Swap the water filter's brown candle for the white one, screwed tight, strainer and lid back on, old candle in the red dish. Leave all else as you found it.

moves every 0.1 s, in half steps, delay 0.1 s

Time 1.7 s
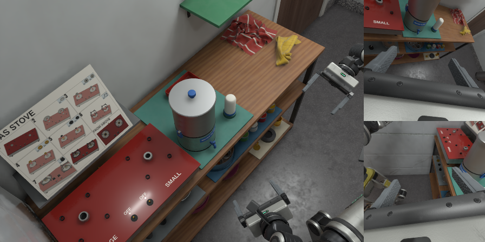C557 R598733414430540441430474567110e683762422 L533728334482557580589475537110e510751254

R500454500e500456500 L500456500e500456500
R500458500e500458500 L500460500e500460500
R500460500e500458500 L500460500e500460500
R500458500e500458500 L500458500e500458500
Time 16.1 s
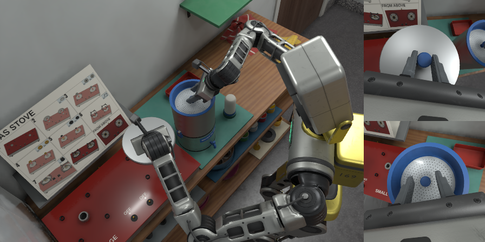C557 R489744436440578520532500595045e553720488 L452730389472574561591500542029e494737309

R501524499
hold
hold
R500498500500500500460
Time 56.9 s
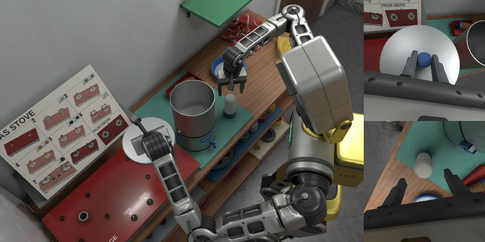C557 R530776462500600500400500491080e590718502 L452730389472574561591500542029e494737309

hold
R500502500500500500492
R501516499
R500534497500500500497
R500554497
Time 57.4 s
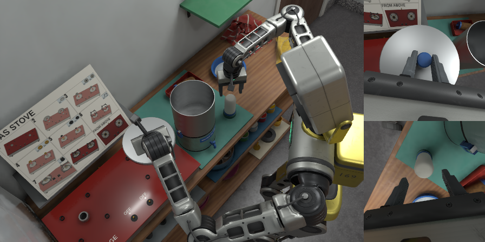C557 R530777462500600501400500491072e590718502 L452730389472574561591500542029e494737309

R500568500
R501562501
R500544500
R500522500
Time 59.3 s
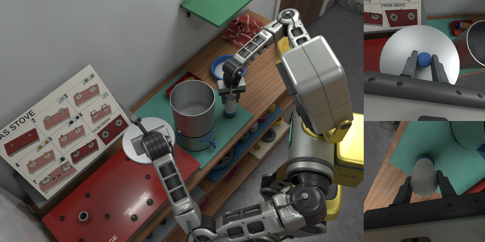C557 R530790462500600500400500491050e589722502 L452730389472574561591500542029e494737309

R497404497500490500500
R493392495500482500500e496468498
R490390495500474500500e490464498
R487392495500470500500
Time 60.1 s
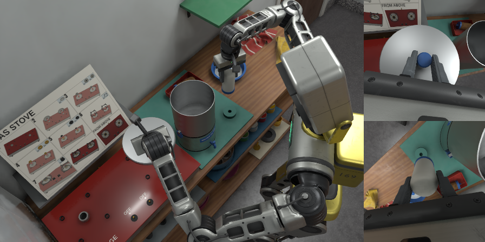C557 R527747460499600499409499460050e586710501 L452730389472574561591500542029e494737309

R470400482500468500500e451450480
R459406473501464501500e449434471
R449414466501464501500e448422461
R434434455500464500500e444420451
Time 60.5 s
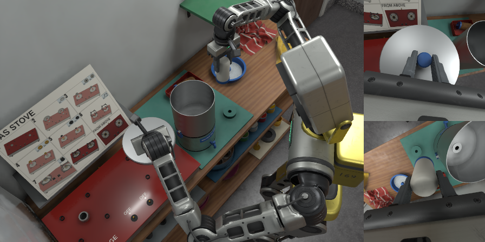C557 R520726456499600499421499438050e576700497 L452730389472574561591500542029e494737309

R423454449500466500500e440426441
R413472444501468501500e430446437
R413484442501470501500e423470435
R417504443501470499500e423490438
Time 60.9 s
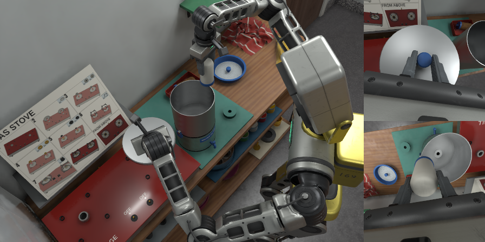C557 R503717444500600499439499421050e563685485 L452730389472575561591500542029e494737309

R427522451500472500500
R454536471501478501500
R483540491501488501500
R500528500500496500500
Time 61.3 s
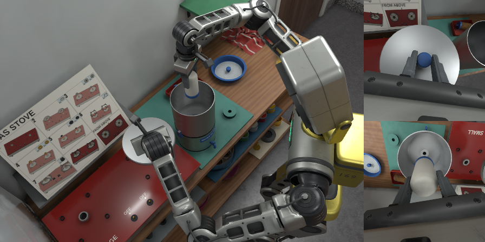C557 R491722436500600501454501411050e549685474 L452730389472574561591500542029e494737309

hold
hold
hold
R501522501
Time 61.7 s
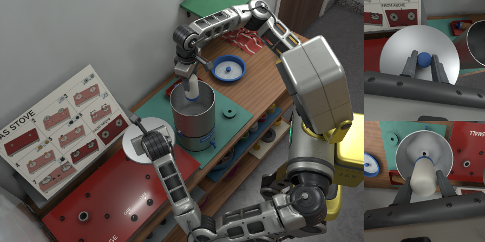C557 R491724436500600500455500411050e549686475 L452730389472574561591500542029e494737309

R500548500
R499578501
R500596500e499536520
R500608500e498540518
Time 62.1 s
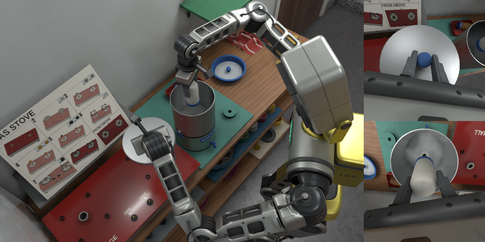C557 R491737436500600500455500411050e549691477 L452730389472574561591500542029e494737309

R500602500e497540514
R500586500e495536510
R500566500
R500546500
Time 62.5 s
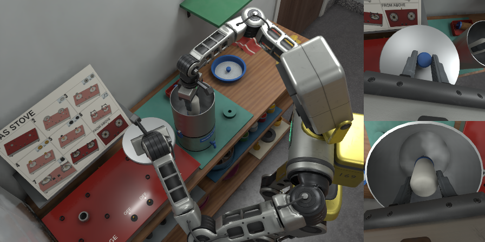C557 R490757436500600500455500411050e548699480 L452730389472574561591500542029e494737309

R500530500
R501514499
hold
R500506500500498500500
hold
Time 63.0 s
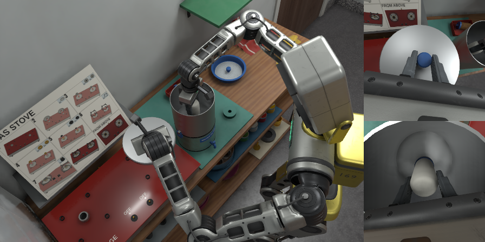C557 R490762436500600500455500411050e547702481 L452730389472574561591500542029e494737309

hold
R500506500500544500500
R500506500500590500500
R500506500500610500500e500490497
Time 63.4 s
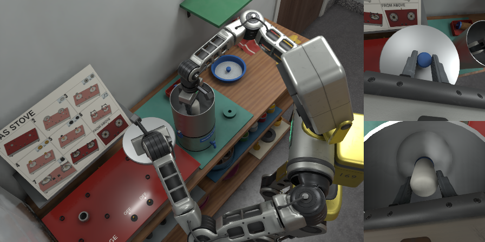C557 R490762436500600500446500416050e547702481 L452730389472574561591500542029e494737309

R500506500500612500500
R500506500500612500500
R500506500500612500500e502486496
R500506500500612500500
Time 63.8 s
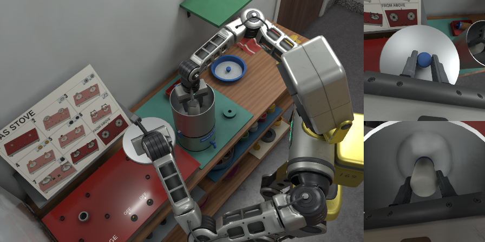C557 R491762436500600500402500481050e547700480 L452730389472574561591500542029e494737309

R500506500500612500500
R500506500500610500500
R499506499500610500500e499486493
R499506499500612500500
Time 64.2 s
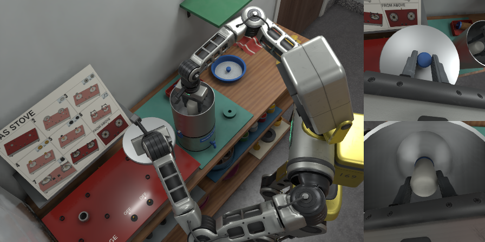C557 R491762436500600500418500557050e548697479 L452730389472574561591500542029e494737309

R500506500500612500500
R500506500500612500500
R499506501500612500500e499482490
R499506501500612500500
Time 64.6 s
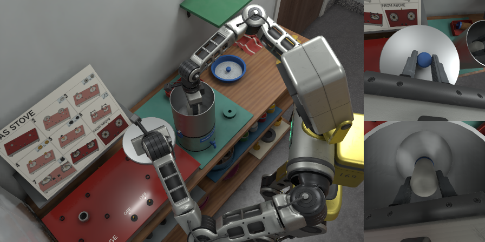C557 R491762436500600500485500599050e548694478 L452730389472574561591500542029e494737309

R499506501500612500500
R499506501500612500500
R499506501500612500500e499480487
R499506501500612500500
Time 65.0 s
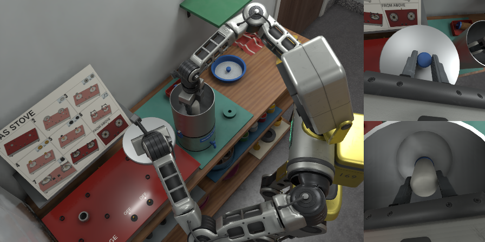C557 R491762436500600500561500580050e548690476 L452730389472574561591500542029e494737309

R499506501500612500500
R499506501500612500500
R499506501500612500500
R499506501500612500500
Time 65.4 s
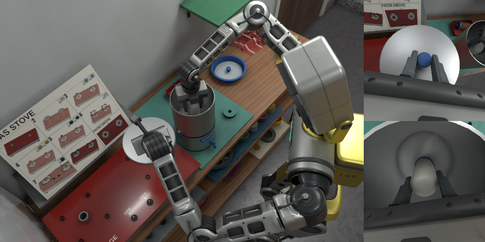C557 R491762436500600500599500511050e548686474 L452730389472574561591500542029e494737309

R500506503500606500500e501476483
R501506501500568500500
R501506501500526500500
hold
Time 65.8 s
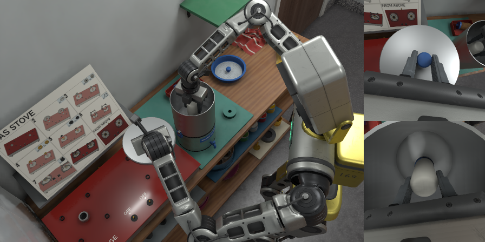C557 R491762436500600500584500446050e548682471 L452730389472574561591500542029e494737309

hold
R501508501500500500511
hold
hold
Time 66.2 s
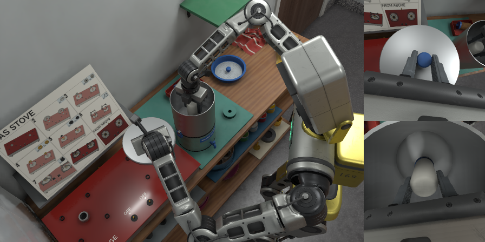C557 R491763436500600500583500444061e548682471 L452730389472574561591500542029e494737309

hold
R500498500500494500500
R500498500500454500500
R500498500500412500500
